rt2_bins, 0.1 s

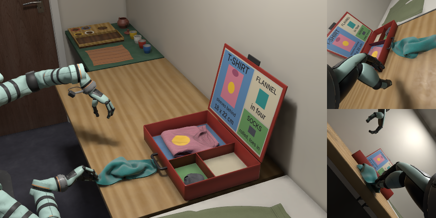R 515 -112 810, 79 0 -62, 61 15 78, 0, tips 11 35 105, 18 41 105, 3 43 106. L 623 102 948, 0 0 -100, -82 57 0, 35, tips 13 -16 105, 18 -63 105, 4 -63 105. Base. Camera 291 -1420 1882, 32 80 -51, 92 -38 -2

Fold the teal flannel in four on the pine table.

0 130 127 138 127 129 129 255 128 128 128 128 128 128 128 128 128 128 128 128 128 128 128 145 128 128 128 128 128 128 128 128 128 128 128 128
